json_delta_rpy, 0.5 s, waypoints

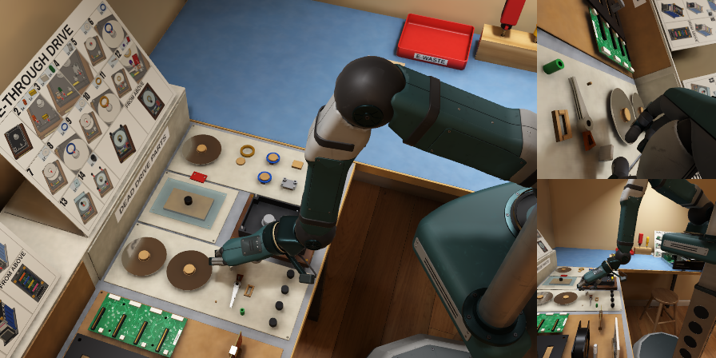R 319 472 24, 43 15 -89, 7 98 20, 12, tips 17 28 107, 18 65 108, 6 44 74. Base. Camera -340 606 1145, 59 -19 -79, -31 -95 0

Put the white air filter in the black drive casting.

{"arm": {"position": {"x": -0.2, "y": -3.3, "z": -2.8}, "rotation": {"roll": -3.2, "pitch": 24.8, "yaw": -23.8}, "grip": 0.13, "thumb": {"thumb_x": -0.1, "thumb_y": -0.1, "thumb_z": 0.0}, "index": {"index_x": 0.0, "index_y": -0.1, "index_z": -0.1}, "middle": {"middle_x": 0.0, "middle_y": 0.2, "middle_z": -0.5}}, "base": {"forward": 0.2, "left": 0.0, "turn_left": 0.0}}
